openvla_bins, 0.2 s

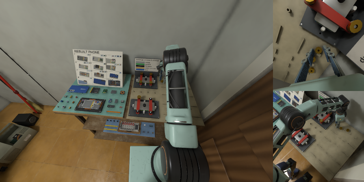R 249 -105 921, 0 65 76, -64 -58 51, 39. Base. Head 0 49. Camera 639, 0 -66 -75

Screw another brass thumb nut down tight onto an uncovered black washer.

128 128 128 128 128 128 1 128 128 128 128 128
